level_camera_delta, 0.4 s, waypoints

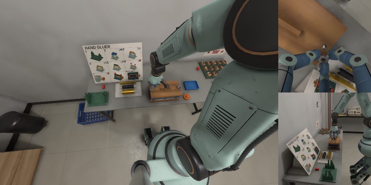R 96 563 324, 0 100 0, -98 0 -20, 14, tips 0 -16 146, 12 6 145, -14 7 145. Base. Camera 703, 0 90 44, 100 0 0

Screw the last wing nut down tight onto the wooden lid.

R501519498500500500486t499510495i498496498m506491496 B500500500
